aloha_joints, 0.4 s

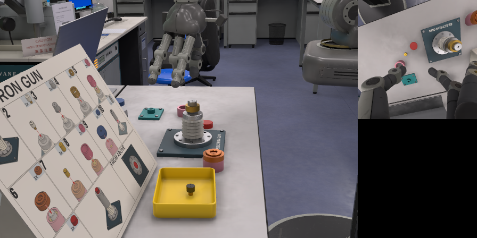R joints -23 24 28 102 -31 67 -44, 435 376 145, 0 0 -100, 16 99 0, 55, tips 0 -40 175, 30 123 159, 0 38 178, -30 124 157. Torso joints 738. Camera 109 1430 427, 30 -89 -34, -95 -31 -2
[-0.396, 0.420, 0.485, 1.778, -0.548, 1.167, -0.761, 0.36, 0.000, -0.040, 0.175, 0.030, 0.123, 0.159, 0.000, 0.038, 0.178, -0.030, 0.124, 0.157, 0.738]

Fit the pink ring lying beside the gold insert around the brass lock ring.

[-0.190, 0.449, 0.645, 1.838, -0.627, 1.126, -1.522, 0.36, 0.000, -0.041, 0.175, 0.030, 0.125, 0.157, 0.000, 0.038, 0.178, -0.030, 0.124, 0.157, 0.738]
